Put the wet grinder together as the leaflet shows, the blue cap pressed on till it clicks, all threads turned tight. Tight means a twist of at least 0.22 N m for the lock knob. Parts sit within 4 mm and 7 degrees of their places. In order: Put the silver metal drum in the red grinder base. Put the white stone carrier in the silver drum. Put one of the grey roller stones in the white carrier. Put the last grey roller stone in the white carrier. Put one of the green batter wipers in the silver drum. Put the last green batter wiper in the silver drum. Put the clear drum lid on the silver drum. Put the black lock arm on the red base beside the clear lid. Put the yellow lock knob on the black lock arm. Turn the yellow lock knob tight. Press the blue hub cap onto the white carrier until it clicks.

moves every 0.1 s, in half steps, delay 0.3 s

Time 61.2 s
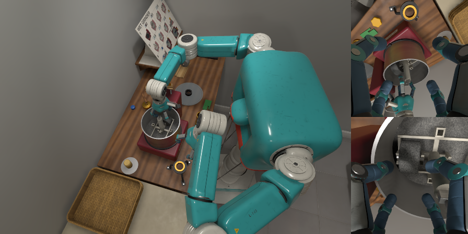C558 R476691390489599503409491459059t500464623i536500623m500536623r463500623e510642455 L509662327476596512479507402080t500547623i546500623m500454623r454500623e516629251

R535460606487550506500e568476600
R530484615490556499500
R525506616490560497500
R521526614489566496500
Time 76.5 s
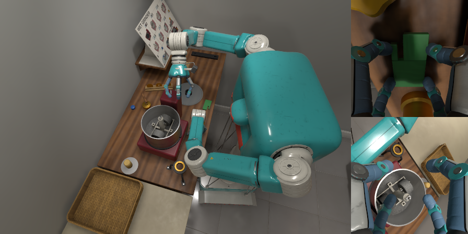C558 R497654379499571430400501503060t500464623i537500623m500537623r463500623e521652475 L520756384499600500405499468060t500536623i537500623m500462623r464500623e517678316

L503458499506496502500
L504448493514494509500i481501495m501517496r517501496
L508442488523492514500i481501495m501517496r517501496
L511434480529490516500i481501495m501517496r517501496
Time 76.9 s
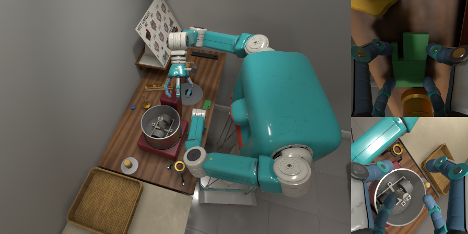C558 R497654379499571430400501503060t500464623i537500623m500537623r463500623e521652475 L519752383498600502406499466060t500536623i537500623m500463623r464500623e515676314

L508424475527488515500i481501495m502517496r517501496
L506412470521486513500i481501494m502517495r517501495
L500404468513484511500i481501494m502517495r517501495
L494402467507484504500i481501495m502517496r517501496
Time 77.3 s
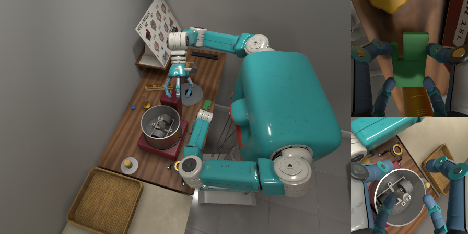C558 R497654379499571430400501503060t500464623i537500623m500537623r463500623e521652475 L521738380486597520409496459060t500536623i537500623m500462623r464500623e510671301

L486402466504484501500i481501495m502517496r517501495
L479404468500484500500i481502495m502517496r517502495
L472406470500486500500i481502495m502517496r517502495
L466408474501486498500i481502495m502517496r517502495
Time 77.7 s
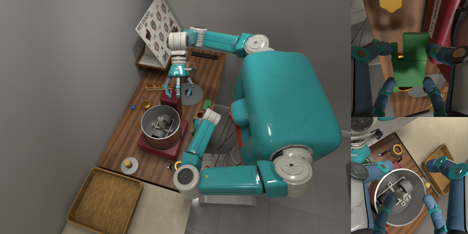C558 R497654379499571430400501503060t500464623i537500623m500537623r463500623e521652475 L518714372478594525416495446060t500536623i537500623m500463623r464500623e506662291

L461406477501486498500i481502495m502517496r516502496
L456408481503488499500i481502495m503517496r516502496
L454414485508490496500i481502495m503517496r517502495
L459420489518494489500i481502495m503517496r517502495
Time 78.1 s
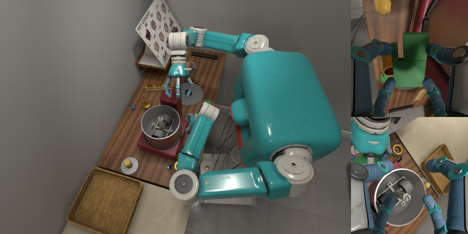C558 R497654379499571430400501503060t500464623i537500623m500537623r463500623e521652475 L511696367477595523421496439060t500536623i537500623m500463623r464500623e504649285

L465432491528498486500i481502495m503517496r516502495
L473448493530500485500i481502495m503517496r516502495
L478456497532502485500i481502495m503517496r516502496
L482462498532504485500i481502495m503517496r516502496
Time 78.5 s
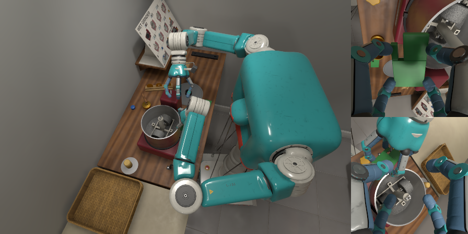C558 R497654379499571430400501503060t500464623i537500623m500537623r463500623e521652475 L501678364484591537424512436060t500536623i537500623m500463623r464500623e505643275

L484466497532502485500i481502495m503517496r516502496
L484468497532502485500i481502495m503517496r516502496
L487470500530504487500i481502495m503517496r516502496
L489476501524504491500i481502495m503517496r516502496
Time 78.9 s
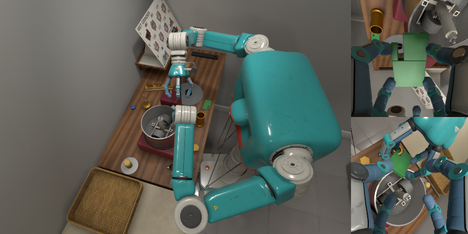C558 R497654379499571430400501503060t500464623i537500623m500537623r463500623e521652475 L498671364493583556426533442060t500536623i537500623m500463623r464500623e508648266

L494482500517502493500i481503495m503517496r516503496
Li481503495m503517496r516503496
L502496501503500499500i481503495m503517496r516503496
Li481503495m503517496r516503496
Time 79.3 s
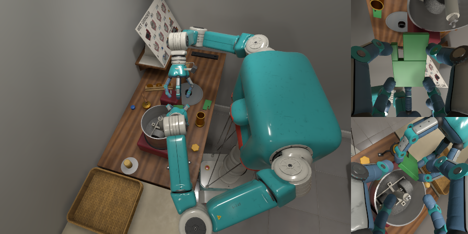C558 R497654379499571430400501503060t500464623i537500623m500537623r463500623e521652475 L495666364501572570428549451060t500536623i537500623m500463623r464500623e511654262

Li481503495m503516496r516503496
Rt500506501i497500501m500508501r503500501 Li481503495m503516496r516503496
Rt500504502 L503496499i481503495m503516496r515503496
Rt500506501i496500501m500508500r504500501 Li481503495m504516496r515503496
Rt500512497i495500500m500508500r505500500 Li481503495m504516496r515503496
